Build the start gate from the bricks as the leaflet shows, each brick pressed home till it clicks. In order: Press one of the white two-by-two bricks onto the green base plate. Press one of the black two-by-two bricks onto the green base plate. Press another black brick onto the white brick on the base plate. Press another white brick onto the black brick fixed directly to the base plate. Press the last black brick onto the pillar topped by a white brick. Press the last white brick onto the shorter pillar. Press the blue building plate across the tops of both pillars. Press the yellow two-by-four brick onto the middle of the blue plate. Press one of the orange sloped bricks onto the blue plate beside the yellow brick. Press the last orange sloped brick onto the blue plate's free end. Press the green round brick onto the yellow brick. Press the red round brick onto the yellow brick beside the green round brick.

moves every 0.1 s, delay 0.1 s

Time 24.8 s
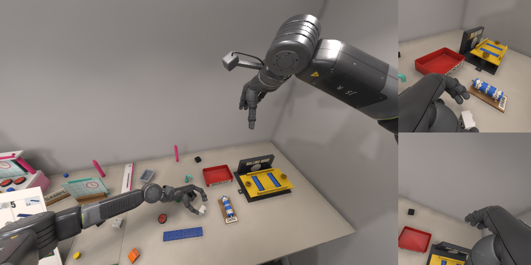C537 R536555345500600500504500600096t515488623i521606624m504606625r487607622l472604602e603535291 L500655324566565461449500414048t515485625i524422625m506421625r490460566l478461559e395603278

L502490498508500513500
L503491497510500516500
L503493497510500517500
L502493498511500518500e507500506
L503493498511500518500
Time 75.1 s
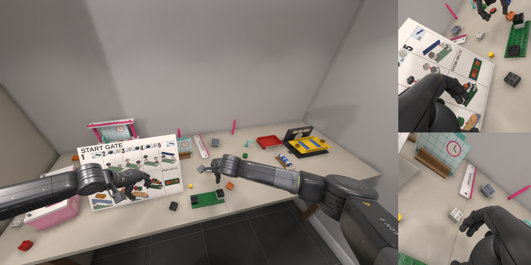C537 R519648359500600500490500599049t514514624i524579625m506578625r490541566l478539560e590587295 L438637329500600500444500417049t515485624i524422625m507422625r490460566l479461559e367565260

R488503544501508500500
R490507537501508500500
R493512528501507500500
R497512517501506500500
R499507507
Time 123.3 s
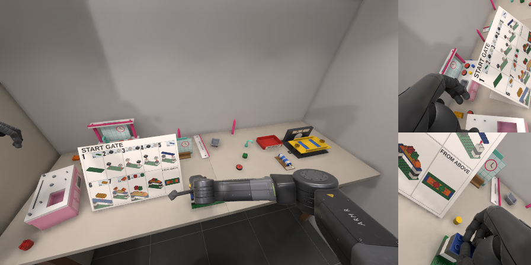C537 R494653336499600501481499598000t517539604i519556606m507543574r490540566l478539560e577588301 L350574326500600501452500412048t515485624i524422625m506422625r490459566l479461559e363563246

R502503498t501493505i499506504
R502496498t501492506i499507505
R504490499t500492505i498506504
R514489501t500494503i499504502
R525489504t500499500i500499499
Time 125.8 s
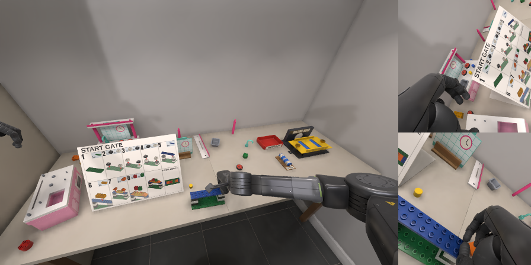C537 R525650341500600500481500598000t518539605i519556606m507543566r490540559l479539554e602580291 L350574326500600500452500412048t515485624i524422625m506422625r490459566l479461559e363563245

R500477500t500491502i499509501r500500504
R501482499t499488501i499512500m500500502r500500502l500500502
R501490499t498486501i498514500m499500504r500500502l500500502
R501496499t499489501
Rt499493500r500501501
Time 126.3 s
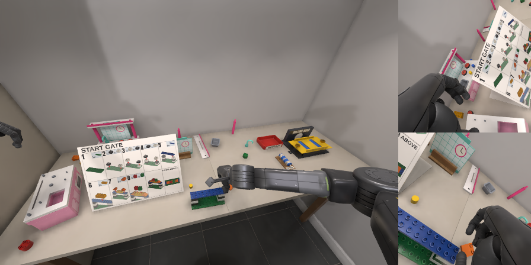C537 R525642341500600500481500598021t517522608i517573608m506543573r490540565l479539559e603576291 L350574326500600500452500412048t515485624i524422625m506422625r490459566l479461559e363563245

Rt500497499
Rr500500501
B500502498
B502509493
B504519486
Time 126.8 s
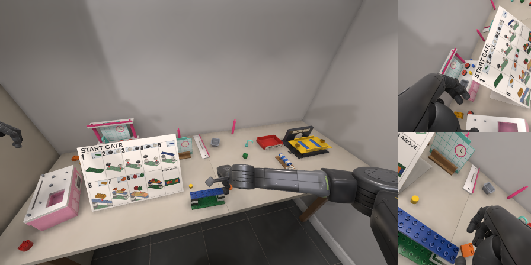C537 R524642341500600500481500598026t517518607i516575608m506543574r490540566l479539559e603575292 L350574326500600500452500412048t515485624i524422625m506422625r490459566l479461559e363563245

B506529479
B508537472
B510544466
B512550462
B513555459
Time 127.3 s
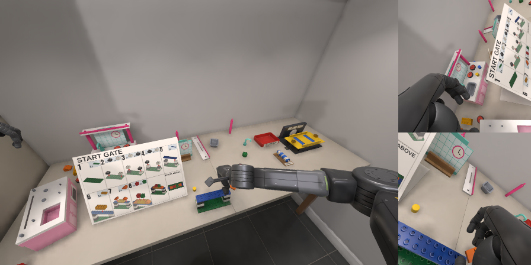C537 R524642341500600500481500598026t517518607i516575608m506543574r490540566l479539559e604576293 L349574326500600500452500412048t515485624i524422625m506422625r490459566l479461559e365563243

B514557457
B513556457
B513554458
B512552460
B511547464
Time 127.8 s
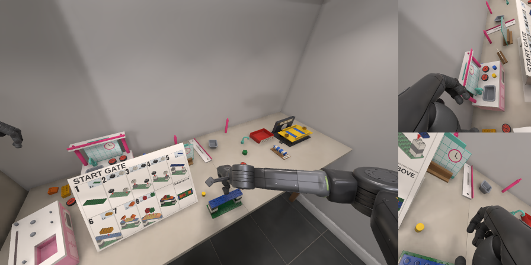C537 R525642341500600500481500598026t517518607i516575608m506543574r490540566l479539559e606576292 L350574326500600500452500412048t515485624i524422625m506422625r490459566l479461559e366563243

B509540470
B507531476
B505522483
R503499499 B503512490
hold
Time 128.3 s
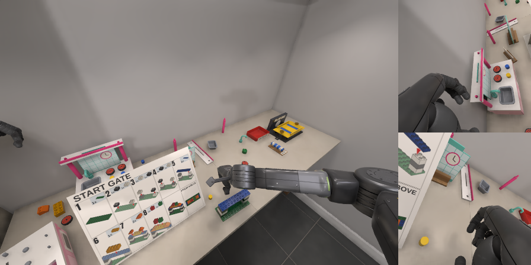C537 R526642340500600500481500598026t517518607i516575608m506543574r490540566l479539559e606575291 L351574326500600500452500413048t515485624i524422625m506422625r490459566l479461559e365563244

hold
hold
hold
hold
hold
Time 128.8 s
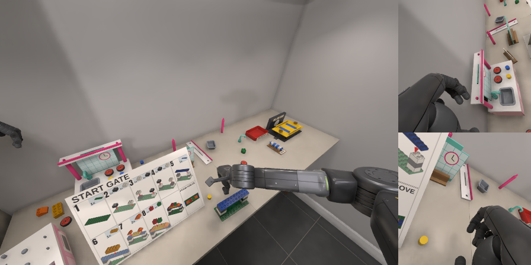C537 R524642341500600500481500598026t517518607i516575608m506543574r490540566l479539559e603576292 L350574326500600500452500412048t515485624i524422625m506422625r490459566l479461559e363563246

hold
hold
hold
hold
hold
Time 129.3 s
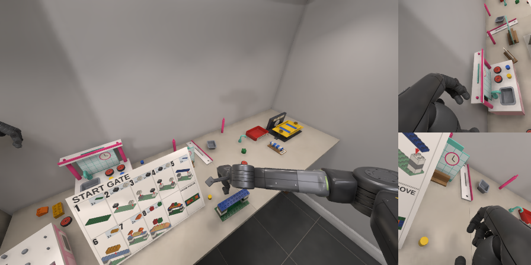C537 R525642341500600500481500598026t517518607i516575608m506543574r490540566l479539559e603575291 L350574326500600500452500412048t515485624i524422625m506422625r490459566l479461559e363563246

L499514499501502501500
L497529499501505502500
L496545498501506503500
L494550497502506503500
L494554497502505503500
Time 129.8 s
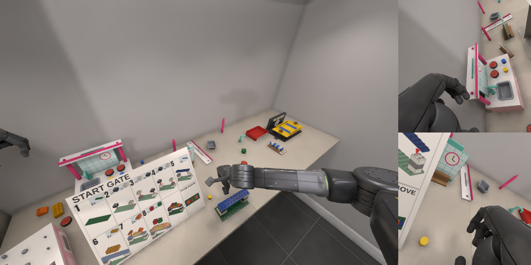C537 R525642341500600500481500598026t517518607i516575608m506543574r490540566l479539559e603576292 L348586325497600502447500415048t515485624i524422625m506422625r490459566l479461559e364570245

L494554497502505503500
L495553498502505503500
L494553498502506503500
L494554498502506503500
L494554498502505503500
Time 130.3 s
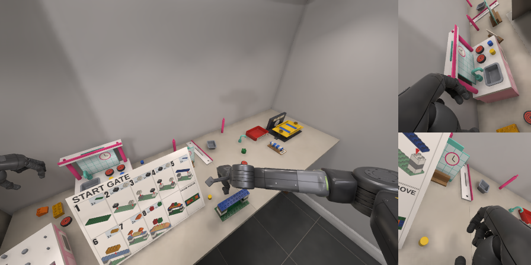C537 R525642341500600500481500598026t517518607i516575608m506543574r490540566l479539559e603575292 L344614325493600506439501421048t515485624i524422625m506422625r490459566l479461559e368586243

L494554497502505503500
L494554497502505503500
L494552498502506503500
L495549498502506503500
L496541498502505503500
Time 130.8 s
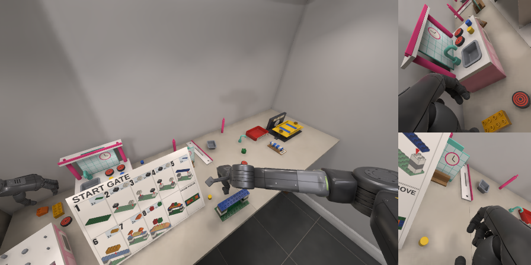C537 R525642341500600500481500598026t517518607i516575608m506543574r490540566l479539559e603575292 L341641324490599510432500427048t515485624i524422625m506422625r490459566l479461559e373596244

L498533498502505502500
L499518499
hold
hold
hold
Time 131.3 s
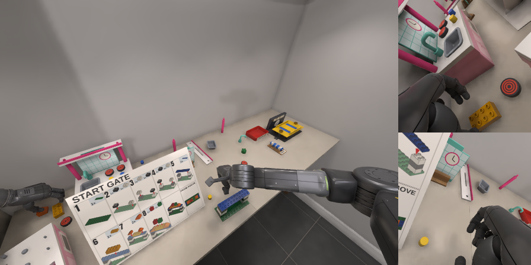C537 R525642341500600500481500598026t517518607i516575608m506543574r490540566l479539559e603575291 L340653324488599513428500431048t515485624i524422625m506422625r490459566l479461559e376599247

hold
L500498499
L499497499
hold
hold
hold
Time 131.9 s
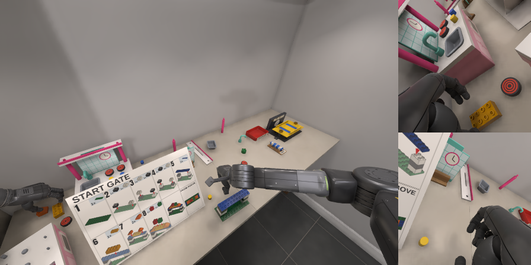C537 R525642341500600500481500598026t517518607i516575608m506543574r490540566l479539559e603575292 L339652324488598513428500431048t515485624i524422625m506422625r490459566l479461559e376599247

L501509499
L501518499
L502524499
L502521499t500497500i500503500m500502500
L502518499t500495500i500505500m500505500
L501512499t500495500i500505500
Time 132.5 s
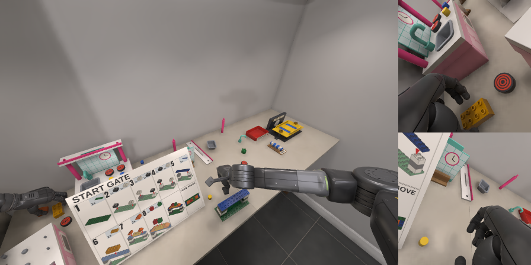C537 R525642341500600500481500598026t517518607i516575608m506543574r490540566l479539559e603575291 L339661323488599513428500431047t515485624i524423625m506422625r490459566l479461559e378601249

L501507499t500496500i500505500m500504500
L501503499t500496500i500505500m500504500
Lt500496500i500505500m500504500
Lt500496500i500505500m500504500
Lt500496500i500505500m500504500
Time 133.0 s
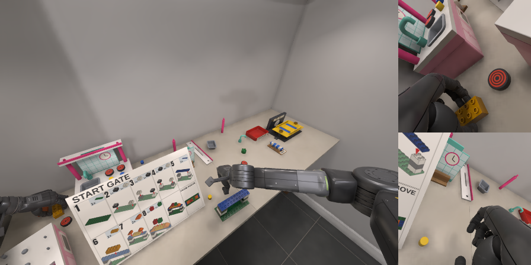C537 R525642341500600500481500598026t517518607i516575608m506543574r490540566l479539559e603575292 L339665323488598513428500431032t515478624i524431625m506430625r490459566l479461559e379601251

Lt500501500i500501500m500504500
Lt500499500i499502500m500499500
Lt500494499i499503499m500501499r500500499
Lt500491498i499504499r500500497l500500497
Lm500503500l501500497
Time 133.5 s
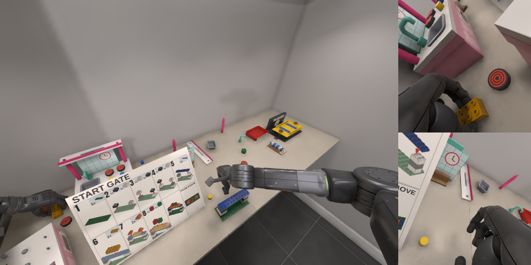C537 R525642341500600500481500598026t517518607i516575608m506543574r490540566l479539559e603575292 L339665323488598513428500431029t515477625i524434626m506432625r490459565l479461559e379601251

Lt501493499i500504499r500500497
Lm500503499r500500497l501499498
Ll500500498
Lr499500497l500500498
L501499500
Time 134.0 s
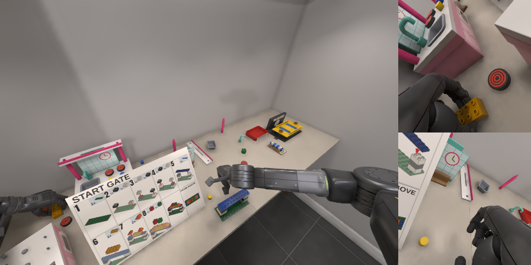C537 R525642341500600500481500598026t517518607i516575608m506543574r490540566l479539559e603575292 L339665323488598513428500431028t515476624i524434626m506433625r491459561l479460555e379601251

hold
L502499499r500499499l500499499
hold
L501499499
R505495504500501500500 L501492500500498500500
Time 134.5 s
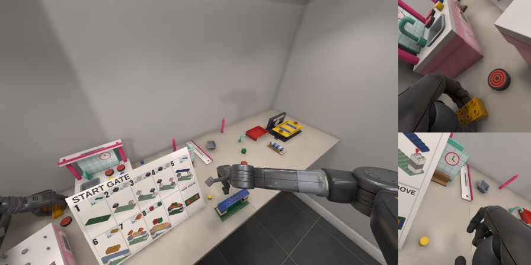C537 R525642341500600500481500598026t517518607i516575608m506543574r490540566l479539559e603575291 L339665323488598513428500431028t515476624i524434625m507433625r490459559l478460553e379601251

R512489511500503500500 L501480500500495500500
R521482520500504500500 L501468499500490501500
R527478525500504500500 L501461499500485501500
R530475528500504500500 L502458499500481500500
R530473529500504500500 L502457500501479500500e493494474
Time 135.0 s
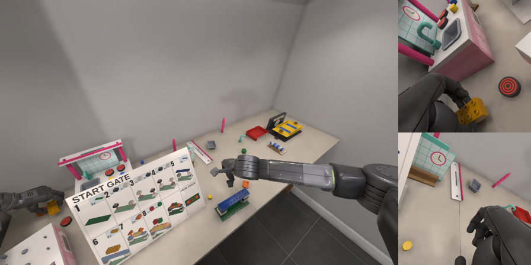C537 R531636348500600500485500599026t517518607i516575608m506543574r490540566l479539559e606571290 L339655323486598511437499422028t515476624i524434625m507433625r490459558l478459553e377602243

R530473530500504500500 L502458500501479500500
R528475528501504500500 L501459500500480500500
R526479524501504500500 L501461500500480499500
R522482520500504500500 L501464500500480499500
R515487514500503500500 L502469500500480500500
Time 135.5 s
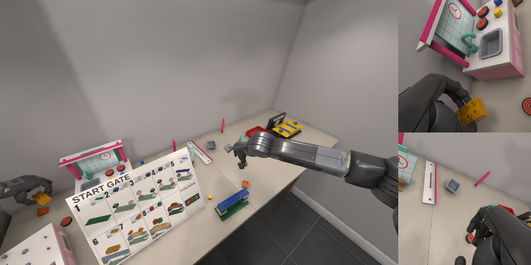C537 R545625362500600500492500600026t517518607i516575608m506543574r490540566l479539559e609564289 L339635323483598506467500406028t515476624i524434625m507433625r490459558l478459553e374599233

R507494507 L501473500500480500500
R502498501 L501480500501483500500
hold
L501497499
hold
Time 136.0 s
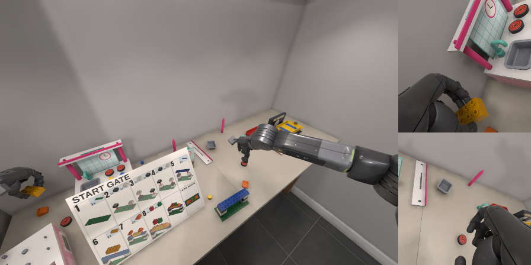C537 R548622365500600500495500600026t517518607i516575608m506543574r490540566l479539559e609563289 L339624323482598502495501400028t515476624i524434625m507433625r490459558l478459553e373597230

hold
hold
hold
R501500499
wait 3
B499498503
Lt502493498 B497490511
B495479522
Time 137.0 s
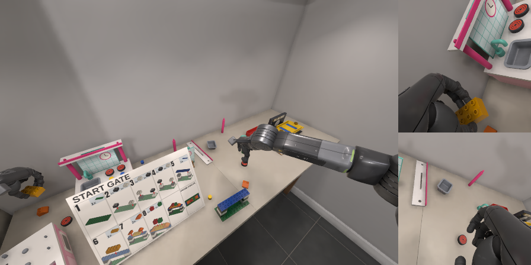C537 R549622365501600500495500600026t517518607i516575608m506543574r490540566l479539559e610563288 L340625323483598502495501400028t515476624i524434625m507433625r490459558l478459553e373597231

B492468534
B490458545
B488448555
B487442562
B486436568
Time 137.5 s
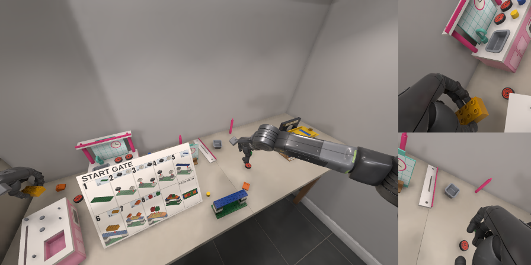C537 R550622365500600500495500600026t517518607i516575608m506543574r490540566l479539559e609563287 L340624323482598502495501400028t516476624i524434626m507433625r490459558l478459553e371597234

B486434572
B487434571
B487434571
B487437568
B487442563
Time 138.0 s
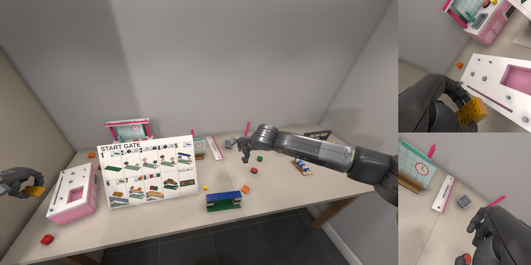C537 R548622365500600500495500600026t517518607i516575608m506543574r490540566l479539559e608563288 L339624324482598502495501400028t516476624i524434626m507433625r490459558l478459553e370597235

B488447557
R500500501 B490455548
Lt500493499 B492466537
L499501502499500500500 B494476527
B496487514
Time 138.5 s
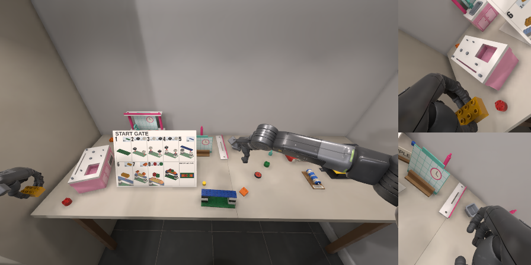C537 R548622366500600500495500600026t517518607i516575608m506543574r490540566l479539559e607563289 L339623324482598502495501400028t516476624i524434626m507433625r490459558l478459553e371598233

hold
hold
hold
hold
hold
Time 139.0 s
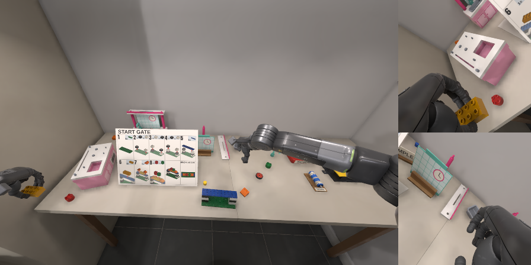C537 R549622365501600500495500600026t517518607i516575608m506543574r490540566l479539559e610563289 L340625323483598501495500400028t516476624i524434626m507433625r490459558l478459553e374597230

hold
L517499500
L533502502
L548503503
L554502503
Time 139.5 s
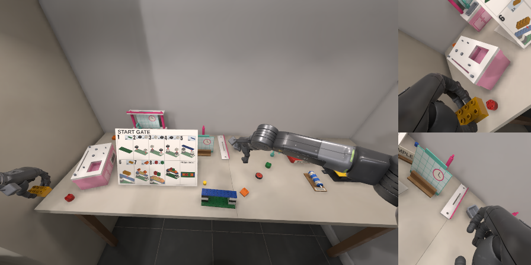C537 R549622365500600500495500600026t517518607i516575608m506543574r490540566l479539559e610563289 L348625324482598501495500400028t515476624i524434626m507433625r490459558l478459553e374599230

L559503503
L559503503
L559503504
L558503504
L558503504
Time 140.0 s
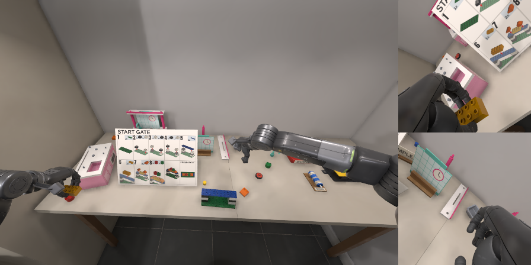C537 R549622365500600500495500600026t517518607i516575608m506543574r490540566l479539559e609563289 L376627326482598501495500400028t515476624i524434626m507433625r490459558l478459553e378605228

L558503504
L559503504
L559503504
L558503503
L558503503
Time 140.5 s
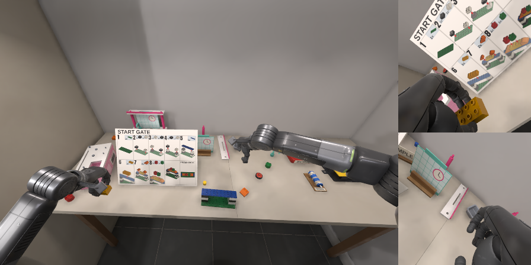C537 R548622365500600500495500600026t517518607i516575608m506543574r490540566l479539559e609563289 L404629328482598501495500400028t515476624i524434626m507433625r490459558l478459553e383610236

L558503503
R500499499 L559503504
L558503504
L558503504
L558503503
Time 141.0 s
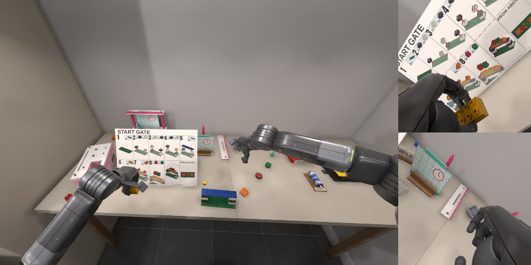C537 R548622365500600500495500600026t517518607i516575608m506543574r490540566l479539559e609563289 L432631330482598501495500400028t515476624i524434626m507433625r490459558l478459553e395619249

L559503503
L558503503
L558503503
L557504503
L557503503
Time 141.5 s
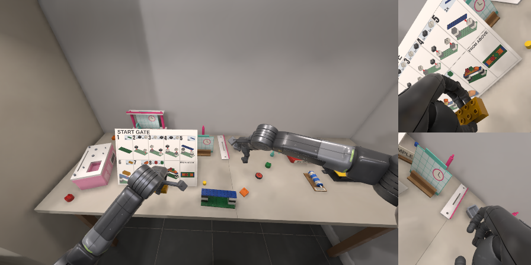C537 R548622365500600500495500600026t517518607i516575608m506543574r490540566l479539559e609563289 L461633332482598501495500400028t515476624i524434626m507433625r490459558l478459553e415626263

L557503503
L558503503
L557504503
L557503503
L557504503e542493513
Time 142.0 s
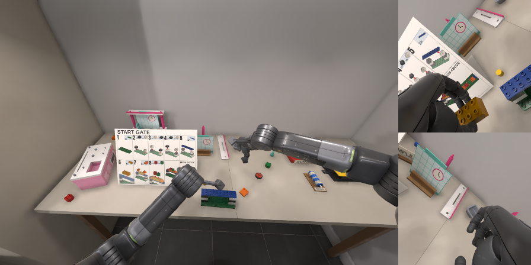C537 R548622365500600500495500600026t517518607i516575608m506543574r490540566l479539559e609563289 L490635334482598501495500400028t515476624i524434626m507433625r490459558l478459553e437627271

L556505503e534486520
L554508503e525480526
L550511503e521477528
L539515502e516481521
L527517501e512487513
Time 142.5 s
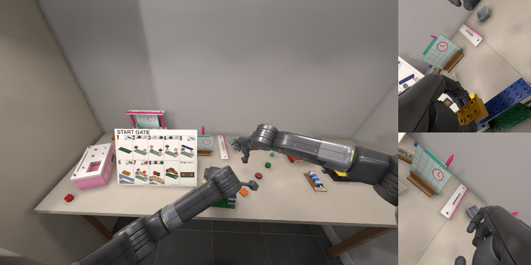C537 R548622365500600500495500600026t517518607i516575608m506543574r490540566l479539559e608563289 L516639336482598501495500400028t516476624i524434626m507433625r490459558l478459553e454619281

L514512500e506493506
hold
hold
hold
hold
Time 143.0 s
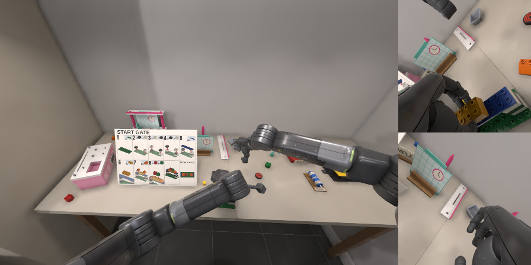C537 R548622365500600500495500600026t517518607i516575608m506543574r490540566l479539559e608563289 L522644336482598501495500400028t516476624i524434626m507433625r490459558l478459553e457616285

Lt500494499
hold
L497499499
hold
hold
hold
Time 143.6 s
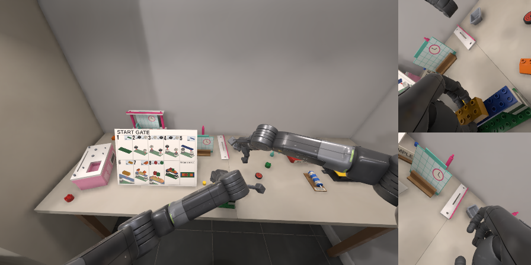C537 R548622365500600500495500600026t517518607i516575608m506543574r490540566l479539559e608563289 L521644336482598501495500400028t515476624i524434626m507433625r490459558l478459553e456616285

L500502499
L500505499501500499500t501487497i499507498m499506498e496499503
L500506499t502477494i498512497m499510496e495497505
L498503500t502472491i498514496m499513495r500499499l500499499e495495507
L499502499r500499498e496495506
L499502499i498515495l500499499e497495506
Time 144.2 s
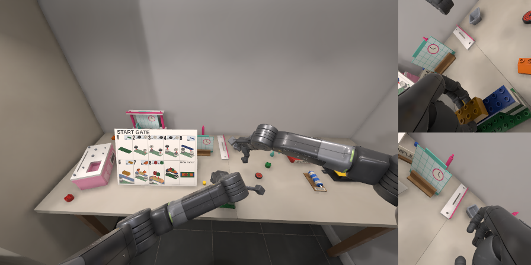C537 R548622365500600500495500600026t517518607i516575608m506543574r490540566l479539559e608563289 L522646336483599502495501400026t515475624i524434626m506433624r490458558l478459553e455615286

L499502499t503473491e497496505
Lm500513495r500499499l500500499e497496505
hold
hold
L499502499
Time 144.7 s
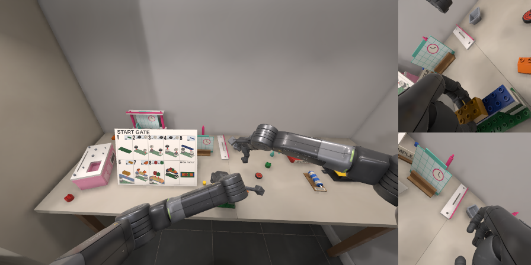C537 R548622365500600500495500600026t517518607i516575608m506543574r490540566l479539559e608563289 L522646336483599502495501400026t515475624i524434625m506434624r490457556l478458551e453613289

hold
hold
L499504499e498498502
L499506499e497497503
L499511499e496497503
L498514499e497499502
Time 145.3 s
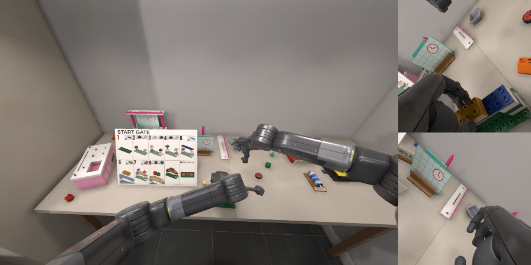C537 R548622365500600500495500600026t517518607i516575608m506543574r490540566l479539559e609563289 L522647337483599502495502400026t514475624i524435625m506434624r490457556l478458551e453612290

L498514499
hold
hold
hold
L496511499498500496500t505466488i498516495m499513495
L495513499498500493500t505465487i498517494m499514495
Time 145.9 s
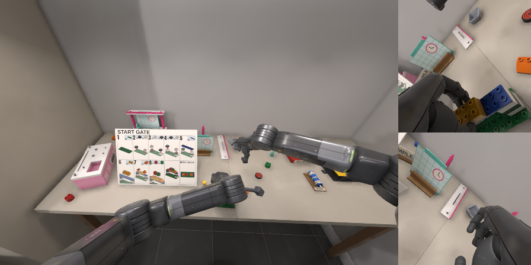C537 R548622365500600500495500600026t517518607i516575608m506543574r490540566l479539559e609563289 L522648337484599503495502400026t513476624i523436625m506435624r490457556l478458551e453611291

L495513499498500494500
Lt506465487m500514495
hold
L496511499499500500500
hold
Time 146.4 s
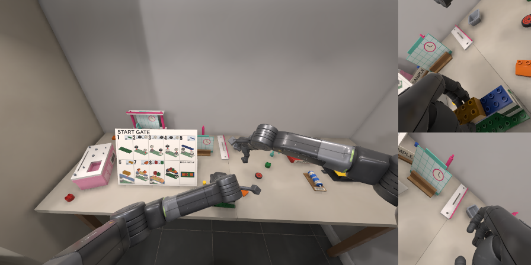C537 R548622365500600500495500600026t517518607i516575608m506543574r490540566l479539559e609563290 L522649337491600502495501400025t513476624i524436625m506435623r490457556l478458551e450613290

hold
L498504498500500505500t503476493i498511497m500509497
L499499498500500509500t501494499i500503499m500502499e509490508
L499498498t500501500i500499500m499500500
L499499499500500503500t500502500i500499500m500499500
